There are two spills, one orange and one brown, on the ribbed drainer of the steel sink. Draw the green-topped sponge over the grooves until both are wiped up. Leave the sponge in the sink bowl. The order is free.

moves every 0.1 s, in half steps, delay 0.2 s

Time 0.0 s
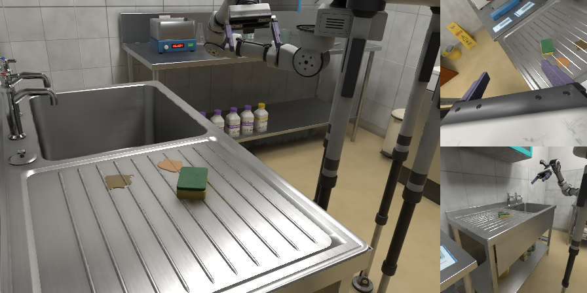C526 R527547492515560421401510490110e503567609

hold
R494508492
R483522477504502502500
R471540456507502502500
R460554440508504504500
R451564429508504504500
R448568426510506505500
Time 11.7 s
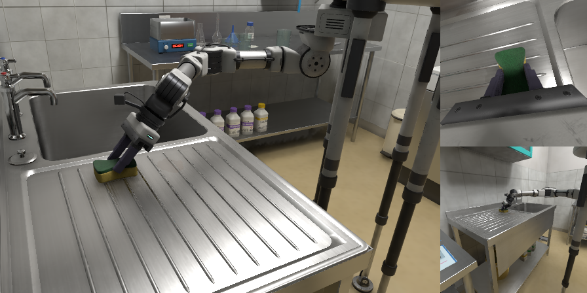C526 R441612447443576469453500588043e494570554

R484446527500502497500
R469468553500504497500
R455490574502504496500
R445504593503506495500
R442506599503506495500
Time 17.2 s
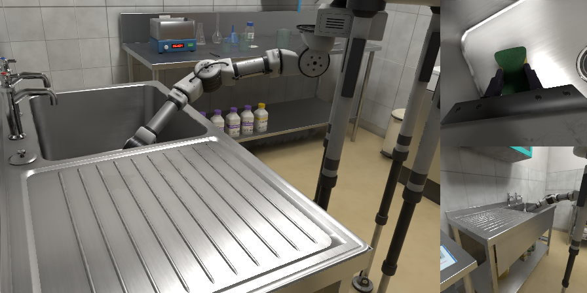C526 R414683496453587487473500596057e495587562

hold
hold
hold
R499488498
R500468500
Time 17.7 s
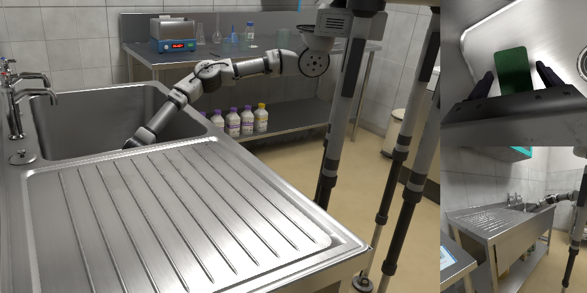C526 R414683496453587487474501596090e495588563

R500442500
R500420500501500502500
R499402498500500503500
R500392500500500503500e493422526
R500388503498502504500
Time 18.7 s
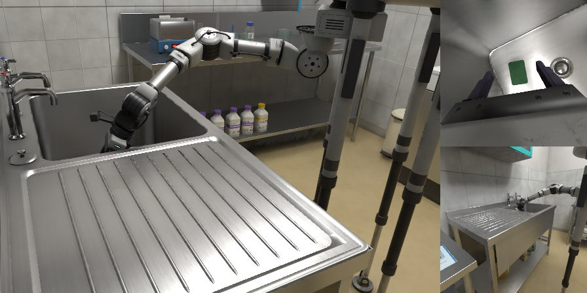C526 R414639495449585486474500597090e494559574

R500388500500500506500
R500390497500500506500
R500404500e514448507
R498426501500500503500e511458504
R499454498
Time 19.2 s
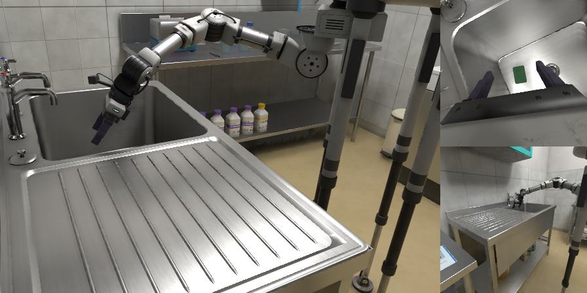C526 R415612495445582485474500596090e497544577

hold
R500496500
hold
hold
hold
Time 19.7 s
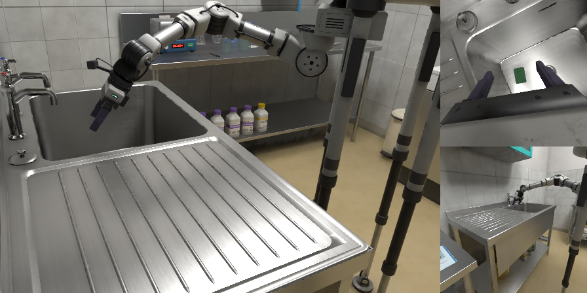C526 R415606495445582485474500596090e498541577

hold
hold
hold
hold
hold
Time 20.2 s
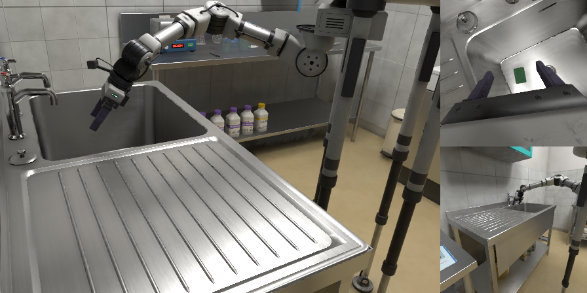C526 R415606495445582485474500596090e498541577

hold
hold
hold
hold
hold
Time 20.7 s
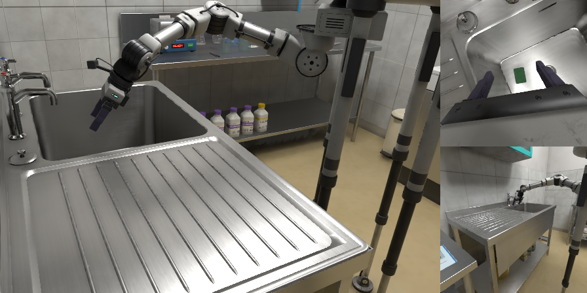C526 R415606495445582485474500596090e498541577

hold
hold
hold
hold
hold
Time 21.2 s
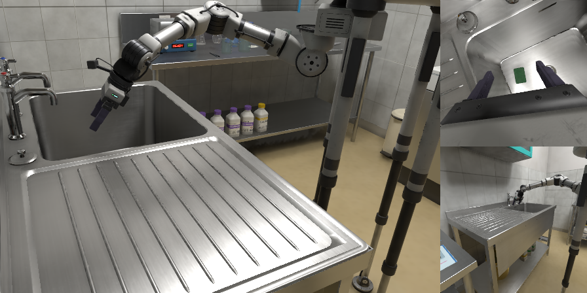C526 R415606495445582485474500596090e498541577

done
